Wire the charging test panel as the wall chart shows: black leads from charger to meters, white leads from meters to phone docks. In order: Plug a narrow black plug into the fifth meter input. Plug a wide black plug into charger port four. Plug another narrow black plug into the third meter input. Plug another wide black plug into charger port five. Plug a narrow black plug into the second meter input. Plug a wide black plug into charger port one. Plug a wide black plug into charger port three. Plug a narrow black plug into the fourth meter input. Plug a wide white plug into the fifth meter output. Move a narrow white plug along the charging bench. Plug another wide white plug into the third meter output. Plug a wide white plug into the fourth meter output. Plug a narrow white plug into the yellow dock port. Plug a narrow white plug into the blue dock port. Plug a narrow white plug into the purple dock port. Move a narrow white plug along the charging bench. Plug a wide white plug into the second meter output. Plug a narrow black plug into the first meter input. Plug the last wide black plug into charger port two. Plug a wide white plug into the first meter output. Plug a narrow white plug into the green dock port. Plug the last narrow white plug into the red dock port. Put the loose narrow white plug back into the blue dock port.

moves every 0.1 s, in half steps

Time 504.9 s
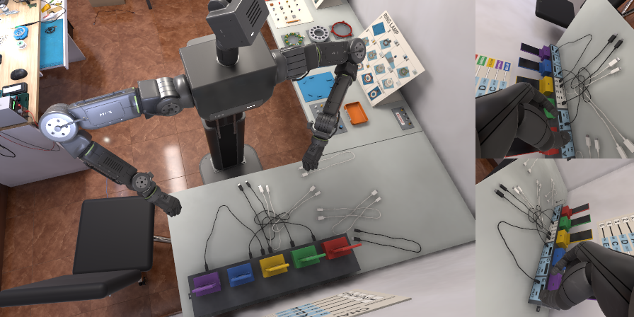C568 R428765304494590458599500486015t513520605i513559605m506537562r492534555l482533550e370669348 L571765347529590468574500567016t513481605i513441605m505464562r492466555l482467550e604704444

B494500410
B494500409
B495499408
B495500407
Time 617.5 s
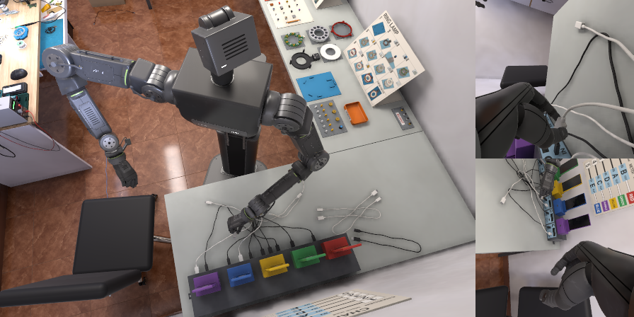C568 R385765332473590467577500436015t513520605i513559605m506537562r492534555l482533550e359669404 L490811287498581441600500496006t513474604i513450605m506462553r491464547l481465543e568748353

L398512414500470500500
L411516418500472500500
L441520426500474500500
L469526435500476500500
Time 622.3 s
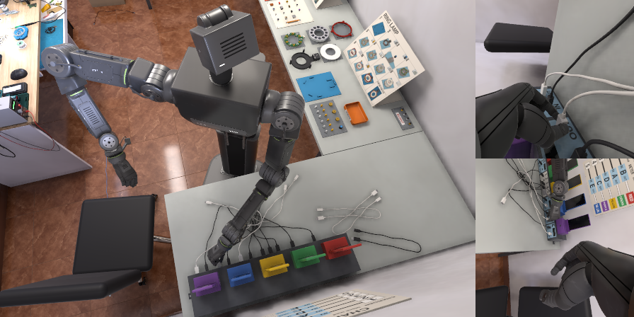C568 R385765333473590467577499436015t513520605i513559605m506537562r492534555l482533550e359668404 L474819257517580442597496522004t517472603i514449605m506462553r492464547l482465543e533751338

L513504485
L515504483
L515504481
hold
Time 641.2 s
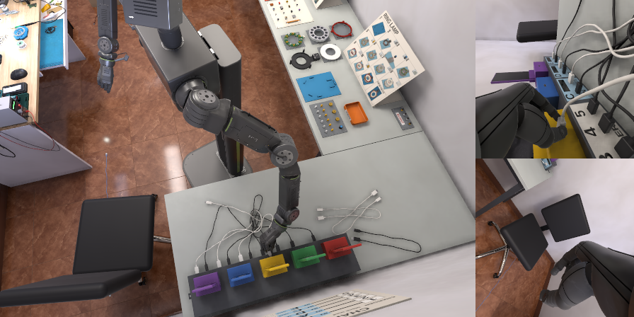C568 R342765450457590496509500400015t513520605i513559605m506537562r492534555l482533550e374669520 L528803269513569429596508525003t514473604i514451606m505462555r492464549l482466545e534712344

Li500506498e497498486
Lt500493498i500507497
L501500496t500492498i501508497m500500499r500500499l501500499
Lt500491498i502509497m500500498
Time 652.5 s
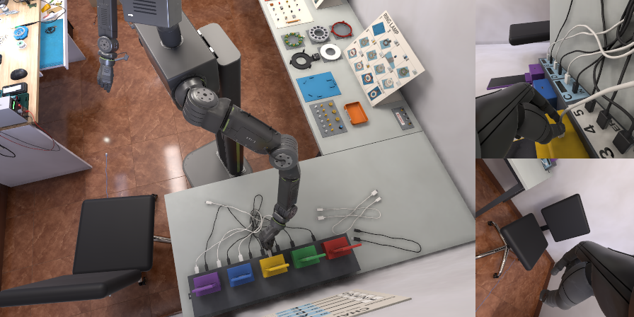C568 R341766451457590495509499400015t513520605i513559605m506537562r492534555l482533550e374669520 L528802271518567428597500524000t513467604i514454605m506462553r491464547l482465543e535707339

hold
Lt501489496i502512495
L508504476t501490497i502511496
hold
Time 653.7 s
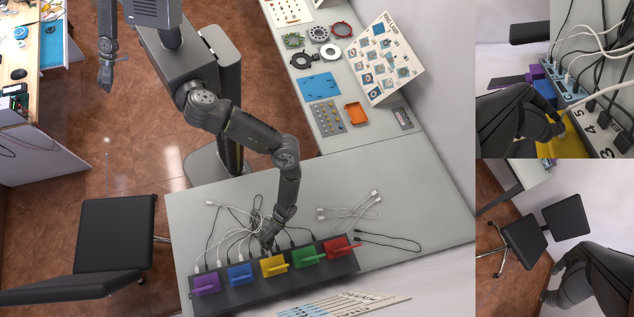C568 R342765450457590496509500400015t513520605i513559605m506537562r492534555l482533550e374669520 L528802271518567428597500524000t513467604i514454605m506462553r491464547l482465543e536706341

Lt500494498i501508497
Lt500495498
Li501507498m500500501r500500501l500500501
Lt500496499i501506498
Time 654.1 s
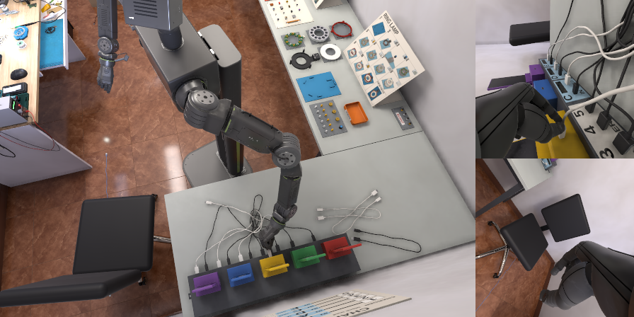C568 R342765450457590496509500400015t513520605i513559605m506537562r492534555l482533550e374669520 L528802272518567428597500524000t513465603i514456604m506462553r491464547l482465543e537706342

Lt501500500i500502499m500501502r500501502l500501502
Li500501500m500501502r500501502
Lt500504501i499495501m499501504r500501504l500501503
L500502500t500503501m499500504
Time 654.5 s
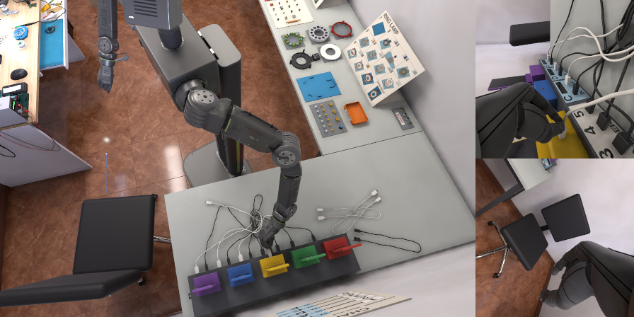C568 R342765450457590496509500400015t513520605i513559605m506537562r492534555l482533550e374669520 L528802272518567428597500524000t513466603i514456605m506463555r492465549l482466545e537706342

Li499495501
Li500499501m500500502r500500502l500500501
L500500500m500500502l500500501
Lr500500502l500500501
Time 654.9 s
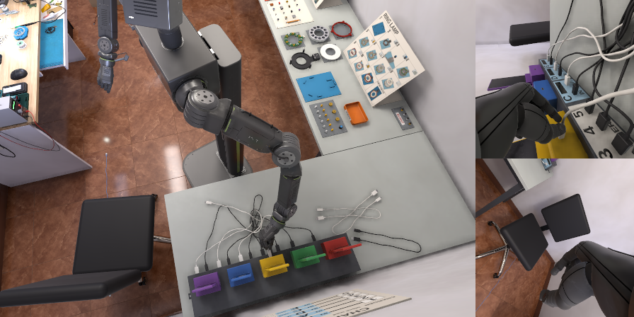C568 R342765450457590496509500400015t513520605i513559605m506537562r492534555l482533550e374669520 L528802272518567428597500524000t513468604i513452606m505463559r492466553l481466547e536706342

Li500501499m500500502r500500502l500500501
Lt500505500i499495499m500500502l500500501
Lt500511500i499489499m500500502r500501502l501501502
Lt500511500i499489500l501501502
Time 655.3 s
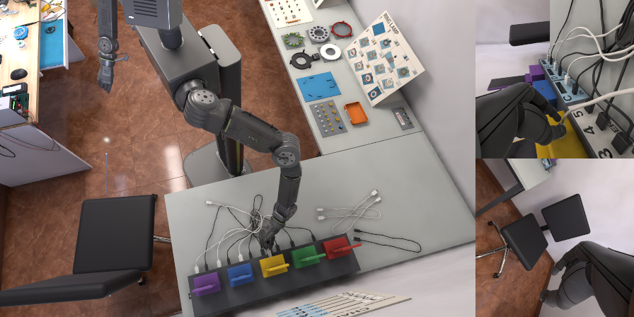C568 R342765450457590496509500400015t513520605i513559605m506537562r492534555l482533550e374669520 L528802272518567428597500524004t513472604i513449605m505463562r492466555l481466548e536706342

hold
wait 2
Li500499500
hold
hold
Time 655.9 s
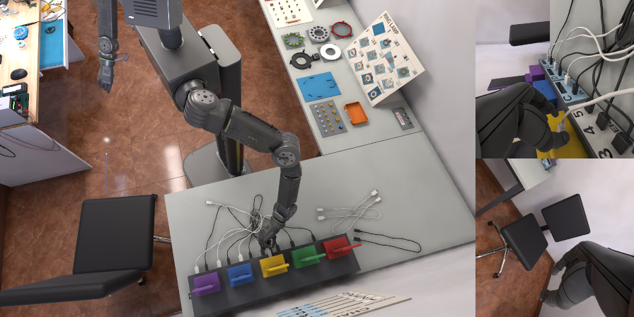C568 R342765450457590496509500400015t513520605i513559605m506537562r492534555l482533550e374669520 L528802272518567428597500524015t513480604i513442605m505463562r492467556l482467550e536706342

hold
L486496511500496502500e506512544
L470484524500490502500e513522597
L450472534498490500500e514524622
L434466537496498499500e506518605
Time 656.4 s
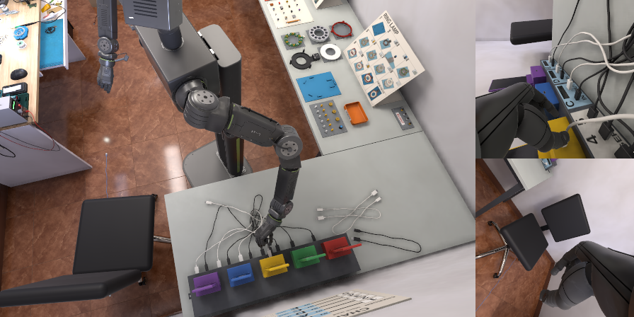C568 R342765450457590496509500400015t513520605i513559605m506537562r492534555l482533550e374669520 L524801275520567429596501528016t513480604i513441605m505463562r492467556l482467550e538709354

L411478534495516497500
L387496526494536499500
L374512525494550499500e498494449
L371520527494558501500e497488421
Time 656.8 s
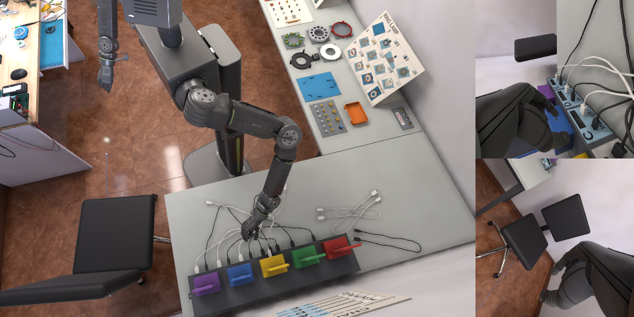C568 R342765451457590496509500400015t513520605i513559605m506537562r492534555l482533550e374669520 L506798281510564424599500513016t513480604i513441605m505463562r492467556l482467550e538710359

L383522537496562501500e493480400
L401522546498566500500e484474389
L424518549500570500500e476468378
L443516552504570499500e465468372
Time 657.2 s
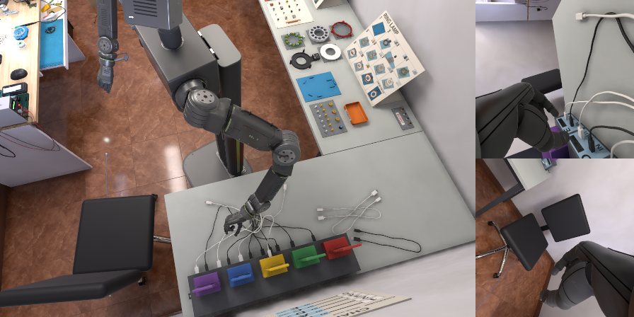C568 R342765450457590496509500400015t513520605i513559605m506537562r492534555l482533550e374669520 L489801287486563423598500481016t513480604i513441605m505463562r492467556l482467550e536707342

L455516552506572499500e453472375
L462516554508572498500e445478384
L464516558506572497500e439486398
L467516561505572495500e438492412
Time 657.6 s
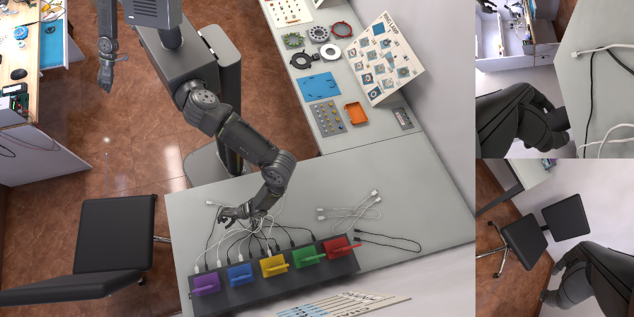C568 R342765450457590496509500400015t513520605i513559605m506537562r492534555l482533550e374669520 L478805298453565440579500439016t513480604i513441605m505463562r492467556l482467550e528703323

L468516563505572495500e438498424
L470516563505572495500e441504436
L469514561503570495500e445506448
L469514559503568495500e439506449
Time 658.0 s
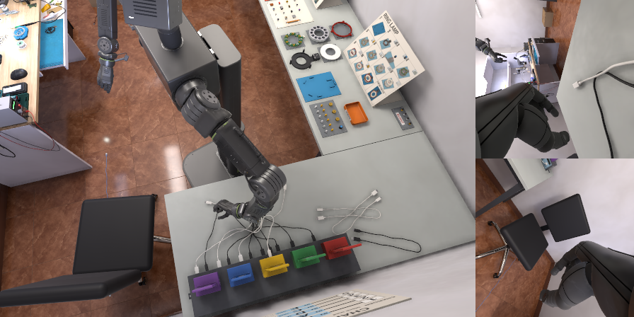C568 R342765450457590496509500400015t513520605i513559605m506537562r492534555l482533550e374669520 L472808308437567461553500415016t513480604i513441605m505463562r492467556l482467550e519704313

L470514555503564495500e426506443
L473514550503560493500e417504441
L476514543501556494500e412504444
L481518536499552494500e411508452
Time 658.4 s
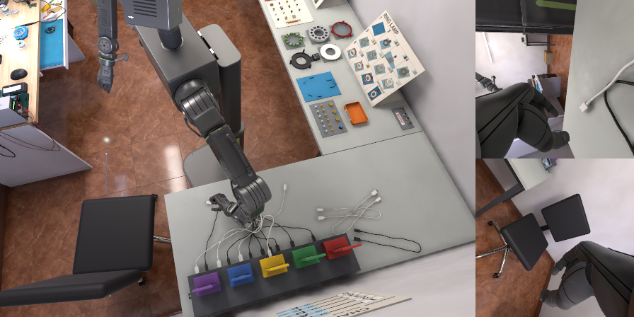C568 R342765450457590496509500400015t513520605i513559605m506537562r492534555l482533550e374669520 L466811321428569490515501401016t513480604i513441605m505463562r492467556l482467550e506705304

L483528530499548494500e412520464
L489538518499542496500e416532478
L495550507499534496500e427544494
L498546500500524498500e448544504
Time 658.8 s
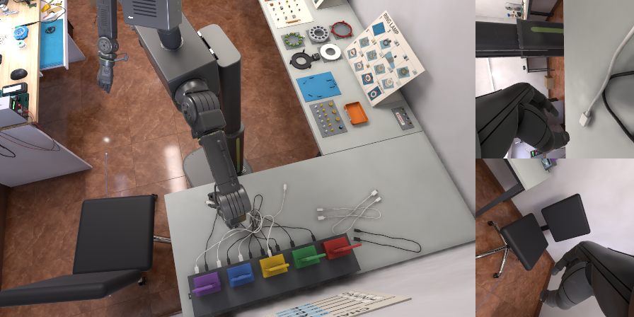C568 R342765450457590496509500400015t513520605i513559605m506537562r492534555l482533550e374669520 L463815326429570506491500400016t513480604i513441605m505463562r492467556l482467550e492711299

L500530500e471528506
hold
hold
hold
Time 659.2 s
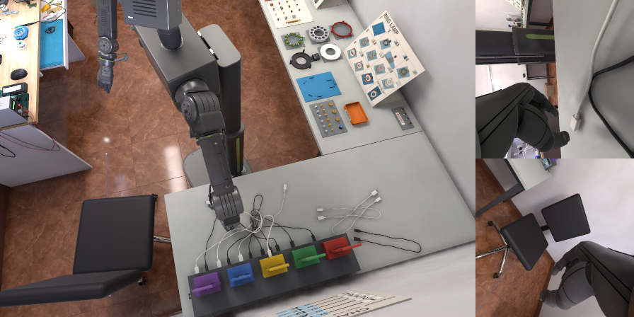C568 R342765450457590496509500400015t513520605i513559605m506537562r492534555l482533550e374669520 L463821326430570512483500401016t513480604i513441605m505463562r492467556l482467550e488714300

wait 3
L502498500
hold
hold
L502514502
L502528502e480528512
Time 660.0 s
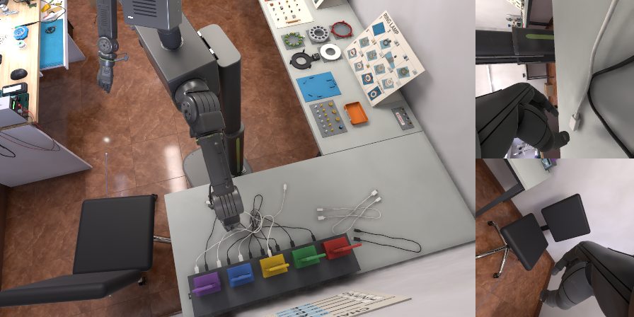C568 R342765450457590496509500400015t513520605i513559605m506537562r492534555l482533550e374669520 L463821326430571512484500401016t513480604i513441605m505463562r492467556l482467550e488714300

L500540502e473540518
L500540502
L500528502
hold
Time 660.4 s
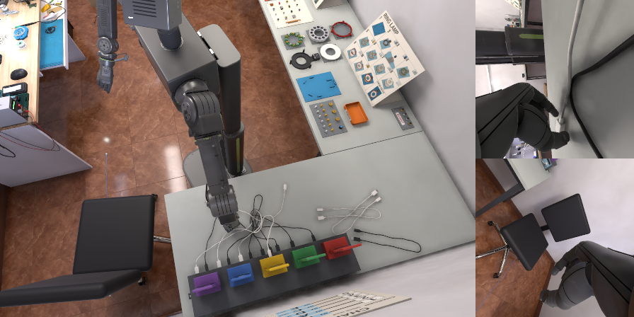C568 R341765450457590496509500400015t513520605i513559605m506537562r492534555l482533550e374669520 L463827326430570512483500401016t513480604i513441605m505463562r492467556l482467550e484721303

hold
hold
L502500500507500497500t500498500i500502500
L502498498516500497500t500495500i500505500
L499498496524502495500
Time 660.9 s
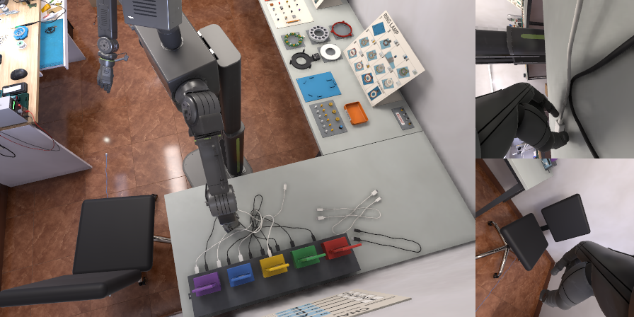C568 R342765450457590496509500400015t513520605i513559605m506537562r492534555l482533550e374669520 L463828326431571514484504401014t512479604i513443605m505463562r492467556l482467550e483722304

L499498496524502495500t501496500i500505500
L500498498518502497500t501496500i500505500
L500500500i500505500
Lt501496500i500505500
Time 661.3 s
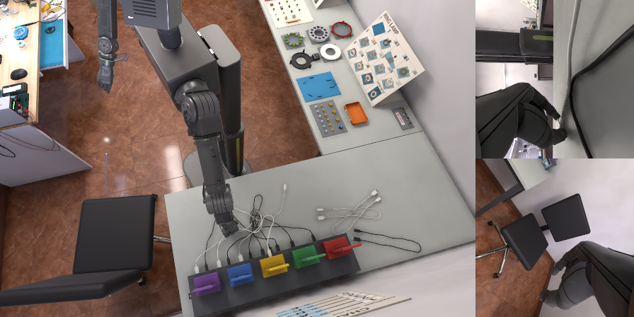C568 R341765450457590496509500400015t513520605i513559605m506537562r492534555l482533550e374669520 L463827325433570523483515403006t512474604i513449605m505463562r492467556l482467550e481726306

Lt501496500i501505500
Lt501500500i500502499
Lt502495499i501506498m500500499r500500499
Lt503490497i502511496m500500497r500500497l500500498
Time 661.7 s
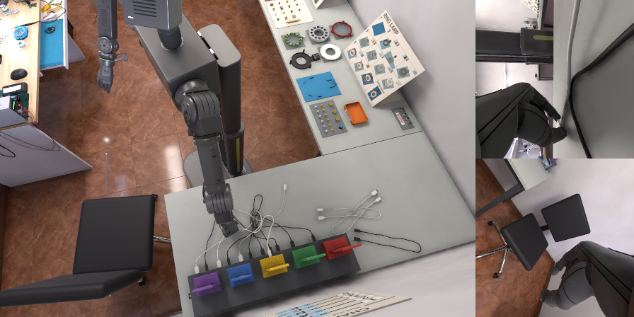C568 R342765450457590496509500400015t513520605i513559605m506537562r492534555l482533550e374669520 L463827325432570523483515403004t511473604i513451605m505463562r492467556l482467550e481726306

Lt502491497i501508497l501500498
Lt502495499i500504499m500500497
L502496500m500500497r500500498l501500498
L502474500r500500498
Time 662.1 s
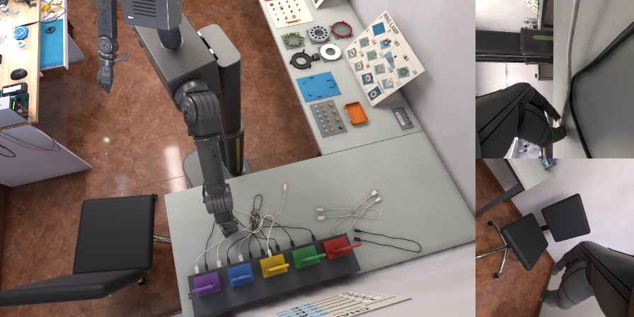C568 R342765450457590496509500400015t513520605i513559605m506537562r492534555l482533550e374669520 L463827325432570523483515403004t512473604i513451606m505463559r492467553l483467548e481726306

L505448495500498500500i501505498m500500497l500500498
L510420488498486500500
L517402480498472500500t501494498i501506498r500499499l500499499
L524388469498458500500t501492498i501507498m500500498r500499498l500499499
